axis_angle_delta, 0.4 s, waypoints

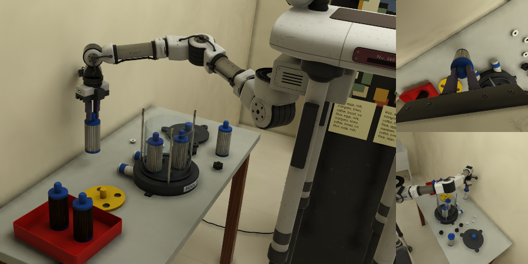R 868 8 202, 2 0 -100, -25 -97 0, 21. Base. Camera -6 1224 880, 32 -84 -43, -91 -40 9

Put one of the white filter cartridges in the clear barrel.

position: -1.0 0.0 11.0; rotation: -0.43 0.85 0.32 0.1; gripper: 0.0
